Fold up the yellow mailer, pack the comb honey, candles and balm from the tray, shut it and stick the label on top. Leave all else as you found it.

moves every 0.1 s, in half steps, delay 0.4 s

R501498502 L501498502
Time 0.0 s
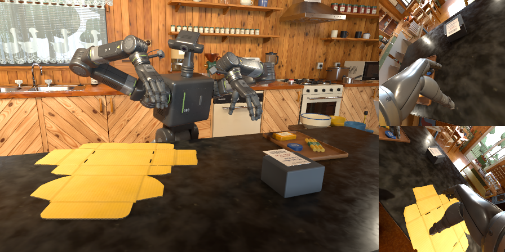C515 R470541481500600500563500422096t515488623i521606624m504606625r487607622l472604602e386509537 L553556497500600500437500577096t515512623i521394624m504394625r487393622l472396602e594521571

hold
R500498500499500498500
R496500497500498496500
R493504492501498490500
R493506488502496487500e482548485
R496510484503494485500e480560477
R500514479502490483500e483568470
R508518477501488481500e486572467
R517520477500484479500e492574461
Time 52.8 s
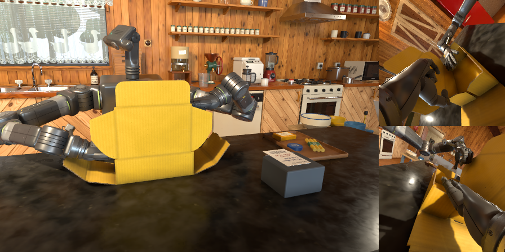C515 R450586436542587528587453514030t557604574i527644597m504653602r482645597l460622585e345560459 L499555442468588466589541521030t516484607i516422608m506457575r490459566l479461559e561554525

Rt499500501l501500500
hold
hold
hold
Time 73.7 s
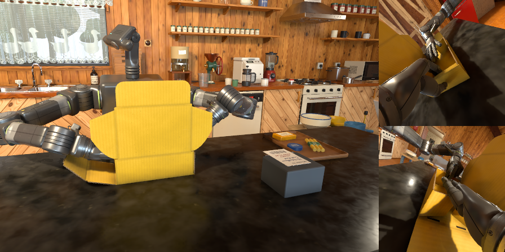C515 R454586438542586528587453514030t556604574i527644597m504653602r482645597l461622587e348560458 L498576448479598493592522532004t517461623i523442625m506441625r490457556l478458551e561554524

Rl499502496 L501514502m500506498
R498514501l499502495 L503520501t502487495m500505498
L503524501
R500514500l500502495 L503530501503500498500
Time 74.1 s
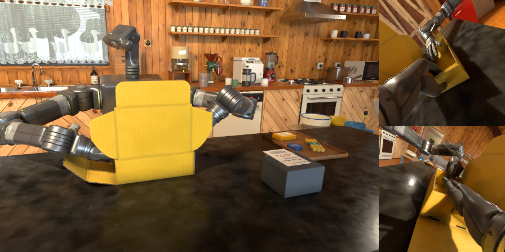C515 R453586438541586529587454514029t555604574i527644597m504653602r482645597l460621587e347560458 L498576448479598493592522532005t517461623i523442625m506441625r490457556l478458551e561554524

Rl500501497 L503534501504500495500t500490497i499507498m500507497
L503536501
Rl500500501 L503538501507498496500
R502514499 L503540501509498495500
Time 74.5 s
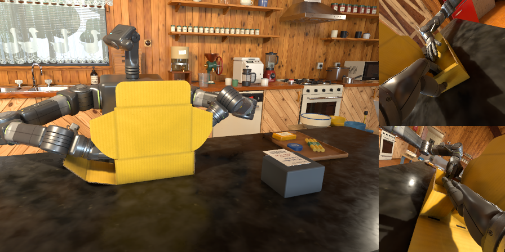C515 R453586438542586529587453513029t555604574i527644597m504653602r482645597l459623583e347560458 L498576448479597491592523531005t517461623i524441625m506441625r490457556l478458551e561555525

Rl501500502 L504542503508500493500t500490496
Rl501499502 L504544503509500492500
hold
L504542503509500495500
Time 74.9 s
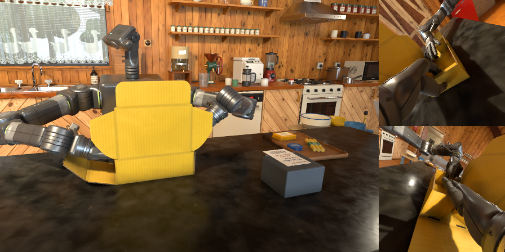C515 R453586438542586529587453513029t555604574i527644597m504653602r482645597l459624581e347560458 L498576448481598491592521532005t516461623i524441625m506441625r490456556l478458551e561555525

Rl500499501
hold
Rl500499501
Rt501499500l499501499
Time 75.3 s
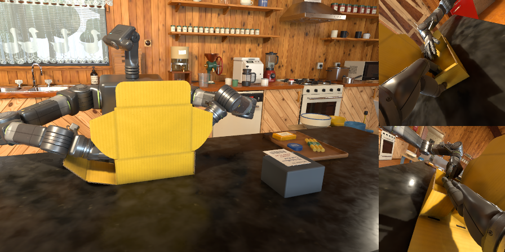C515 R453586438542586529587453514029t555604574i527644597m504653602r482645597l460624583e348560458 L498577448484598491593518532005t516460622i524441625m506441625r490456556l478458551e561554524

R499512498 L504536503510500497500t501487495i498509496m499508496
R495510498504498500500l499501500 L504530503t501486495
R487506498t500500501l500500501 L502522503
R484504495t502499501l501498503 L502516503m500509496
R484486495t500500501 L502512503
R485452497t501500500
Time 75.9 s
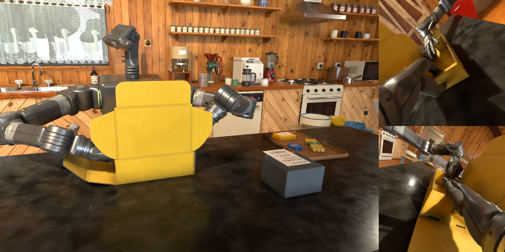C515 R453586438541586529587453514030t555604574i527644597m504653602r482645597l460624583e348560458 L499577448484598491593518532004t516460622i524441625m506441625r490456556l478458551e561554524

R476422498503500501500t500500499l500499501e485464502
R458406498e474454507
R443412493493500504500t499500500l500500499
R437416482483498507500
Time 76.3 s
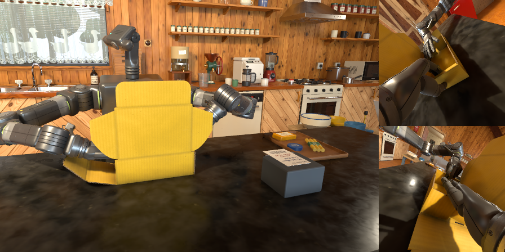C515 R450585437541586530587453514030t556603575i527644597m504653602r482645597l460623585e346560459 L499576448485599493593516532005t516460622i523441625m506441625r490457556l478458551e561554523

R435420474476498511500
R437422469473498513500
R439428470473498513500e489452509
R449436474476498511500
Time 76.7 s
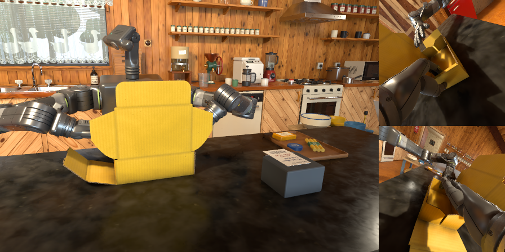C515 R441568436540587528588455515030t556603575i527644597m504653602r482645597l460622586e342553460 L499576448485599493593516532005t516460623i523441625m507441625r490457556l478458551e561553523

R465456483484498509500
R483478491
hold
hold
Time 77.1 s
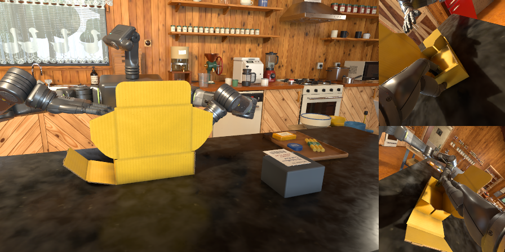C515 R429554429533594513591465523030t555603575i527644597m504653602r482645597l460622585e338544462 L499576448485599494593516532005t516460623i523441625m507441625r490457556l478458551e561553523

hold
hold
hold
R502500503
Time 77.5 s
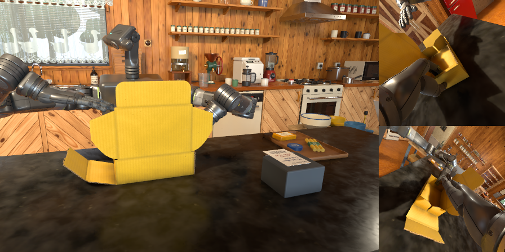C515 R425550427530595508592469525030t555603575i527644597m504653602r482645597l460622585e338540462 L499576448485599493593516532005t516460623i523441625m507441625r490457556l478458551e561553523

hold
R502500503
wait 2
Rt504499500i500499501
Rt519481511i499491510m500494506r500492507l500499502
Rt521453530i498477520m501482515r502453523l501484513
Rt498426543i498469523m502466520r506410505l510441516
Rt456412538i499478514m502465515r507413464l517422485
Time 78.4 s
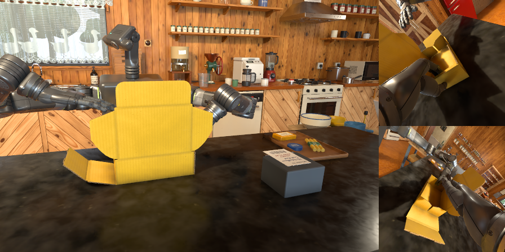C515 R425550427530595508592469525030t555603575i527644597m504653602r482645597l460622585e338540462 L499576448485599493593516532005t516460623i523441625m507441625r490457556l478458551e561553523

Rt442432520i499485508m501477508r505449450l514442461
Rt461463503m500487502l512479465
Rt485482497
Rt492493498r500500494l502500494
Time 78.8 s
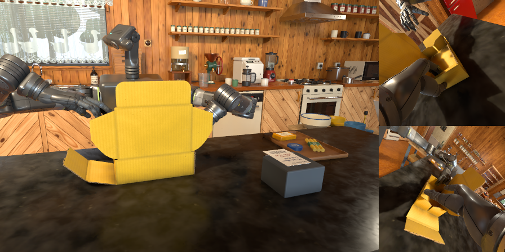C515 R425550427530595508592469525073t560528621i524613621m506619623r488553602l467559598e338540462 L499576448485599493593516532005t516460623i523441625m507441625r490457556l478458551e561553523

R482496492499500498500t494506500i500495501m500494500l501501496
R445494476502500495500t496513501i500490501m500489500l500501497
R410506463502500492500t498513501i500490500m500488500
R398532461504500491500i500493499m500488500e464518525
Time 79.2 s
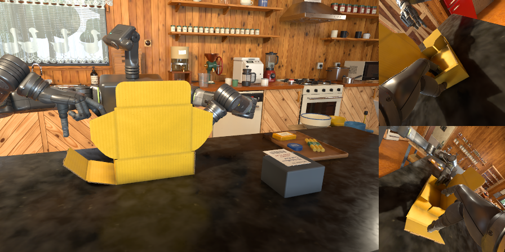C515 R425550427530595508592469525096t521490624i524605625m506607625r491540570l479538564e338540462 L499576448485599493593516532005t516460623i523441625m507441625r490457556l478458551e561553523

R406560468502498492500t500504500i500492499m500488500
R424580474502500492500i500489500m500488500
R450596484502500492500t500502498i500489500m500488500
R479604496502500492500t500507499i500488500m500488500
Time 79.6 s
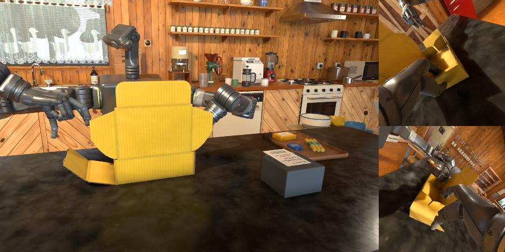C515 R414550422534594509590465525078t515501625i524593626m506594625r490540566l479539560e335542464 L499576448485599493593516532005t516460623i523441625m507441625r490457556l478458551e561553523

R521582509501500490500t500511500i500488500m500488500
R565538521498500485500t500512500i500488500m500490500e499522503
R587490529496500481500t500511500i500494500m500495500e506508494
R587456529500498479500t500511500i500496500m500498500
